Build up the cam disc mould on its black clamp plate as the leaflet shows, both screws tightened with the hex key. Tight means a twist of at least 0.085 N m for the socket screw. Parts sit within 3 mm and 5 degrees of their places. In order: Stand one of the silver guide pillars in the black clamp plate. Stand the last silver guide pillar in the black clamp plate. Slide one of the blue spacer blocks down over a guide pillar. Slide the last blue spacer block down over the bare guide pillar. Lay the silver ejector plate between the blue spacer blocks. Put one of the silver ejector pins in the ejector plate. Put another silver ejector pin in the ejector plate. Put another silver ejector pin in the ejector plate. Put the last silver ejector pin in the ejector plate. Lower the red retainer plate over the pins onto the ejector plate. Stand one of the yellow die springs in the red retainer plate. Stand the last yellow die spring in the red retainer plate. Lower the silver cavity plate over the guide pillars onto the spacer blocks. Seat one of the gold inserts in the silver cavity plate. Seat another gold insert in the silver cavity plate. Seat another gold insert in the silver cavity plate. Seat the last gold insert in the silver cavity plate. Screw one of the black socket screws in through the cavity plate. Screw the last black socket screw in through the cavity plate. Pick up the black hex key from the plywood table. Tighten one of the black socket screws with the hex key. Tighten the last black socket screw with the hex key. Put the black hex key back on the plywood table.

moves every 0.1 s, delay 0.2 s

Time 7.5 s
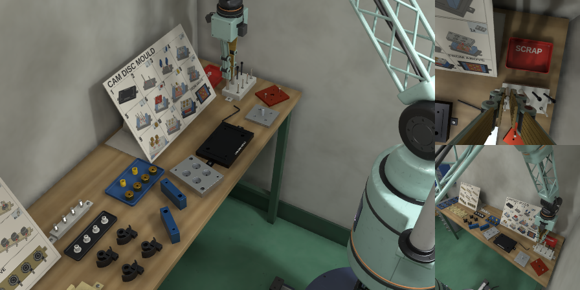C543 R512757622500600501551500586011e554578563

R500492500
R500481499
R501466497
R502458493
R504464477
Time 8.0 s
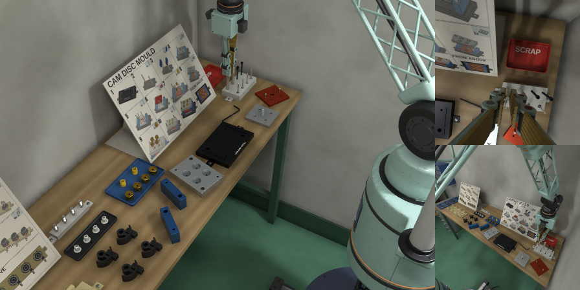C543 R512749622500600501551499586011e556573560

R507478461
R509494448
R511502441
R511508439
R511510439
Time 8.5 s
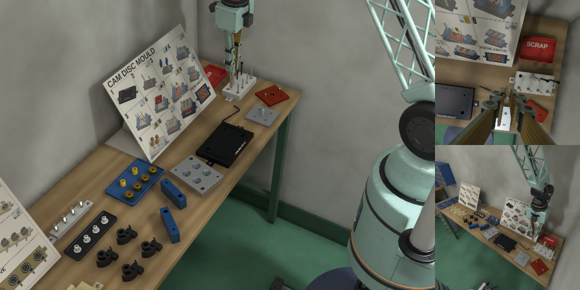C543 R516740601499600503551498586011e560559545

R511511440
R512512440
R511513443497500500500
R510514448
R507514463
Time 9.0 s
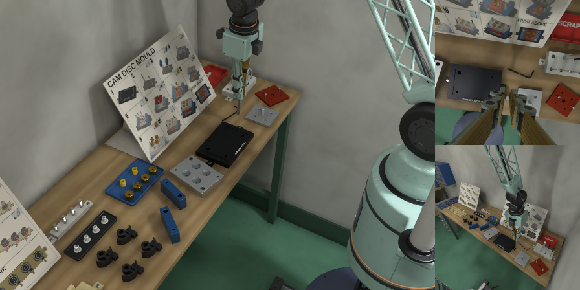C543 R521746570499600503551498586011e556553533

R504514478
R502512491
R500509498
hold
hold
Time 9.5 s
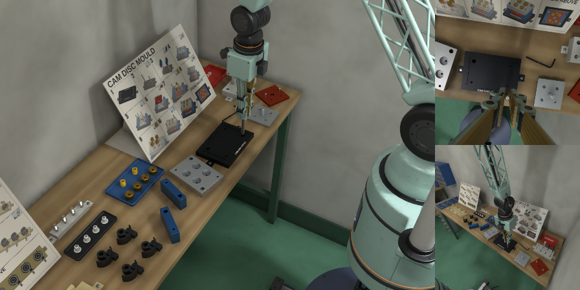C543 R523752558500600500551500586011e551556532

R500500500
hold
hold
R501502500
R501504500
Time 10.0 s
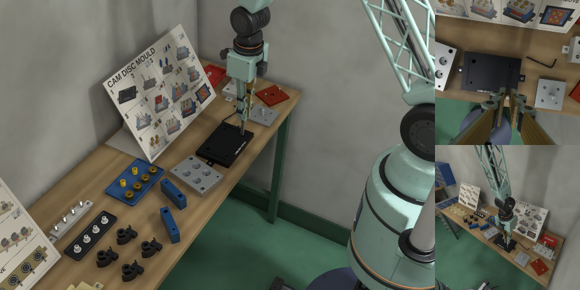C543 R523752558499600500551500586011e551556532

R501506500
R500506500
R500505500
R500503500
R500501500
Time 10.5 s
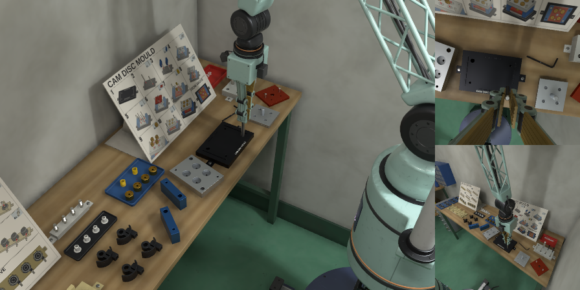C543 R524755558499600500551500586011e550557534

hold
R500500500
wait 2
R500502500
R500504500500500500511
R500504500
hold
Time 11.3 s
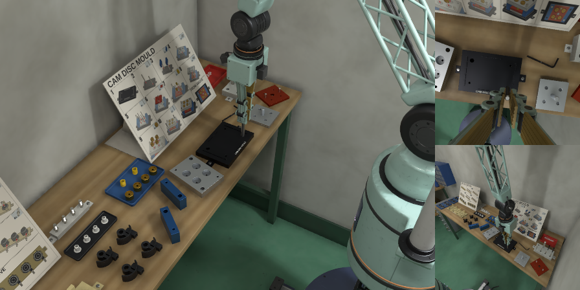C543 R524756558499600500551500586011e549559535

hold
hold
hold
hold
R500491500
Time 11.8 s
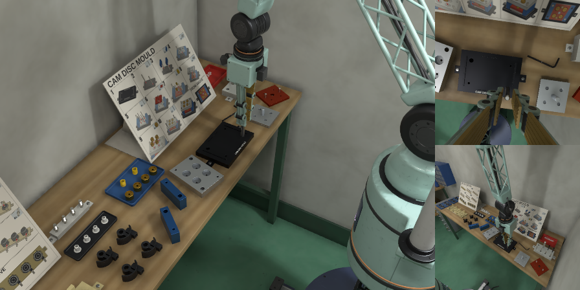C543 R524757558499600500551500586022e549559535

R500480501500500500506
R499465509
R498458520
R497461538
R495472553
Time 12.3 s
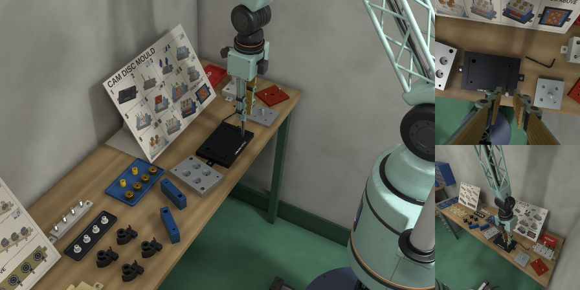C543 R523746561499600501551500586028e557551529

R494486563
R494493565
R494499566
R494503567
R494508566
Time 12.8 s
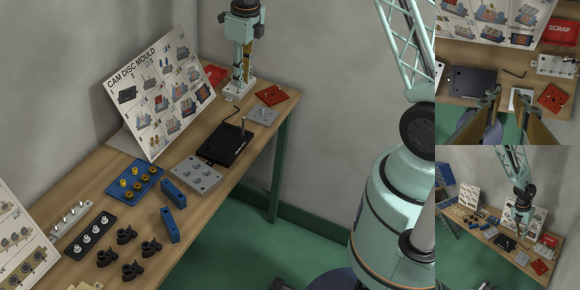C543 R521735590499600499551502586028e563554541

R494512565
R494517562
R495521557503501500500
R497523539
R498521521
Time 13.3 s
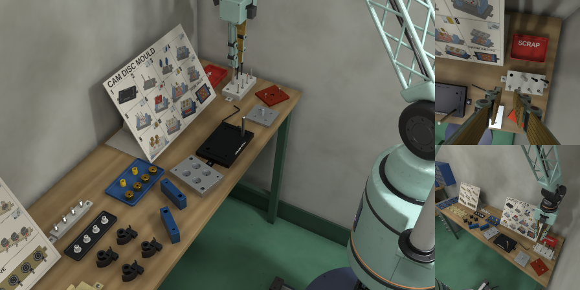C543 R518740623500600497551502586028e562570561

R500512507
R500505502
hold
hold
R500505500
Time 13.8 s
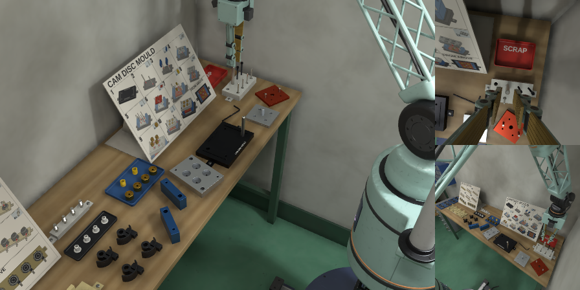C543 R518747631500600499551501586028e560575565

R500510500
R500517500
R500521500
R500518500
R499512500
